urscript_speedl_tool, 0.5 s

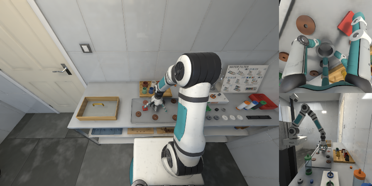R 152 760 466, 0 100 0, 19 0 98, 53, tips 0 -34 146, 99 -32 141, 21 28 146, -21 28 146, -99 -32 140. Base. Camera 820, 0 77 64, 100 0 0

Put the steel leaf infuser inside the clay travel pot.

speedl(in_tool([0.085, 0.180, -0.096, 0.02, -0.01, 0.03]), a=5)
rq_move(193)
set_thumb([0.000, 0.000, 0.000])
set_index([-0.002, 0.001, 0.002])
set_middle([0.000, 0.000, 0.000])
set_ring([0.000, 0.000, 0.000])
set_little([0.004, 0.002, 0.003])
set_base([0.000, 0.000, 0.000])
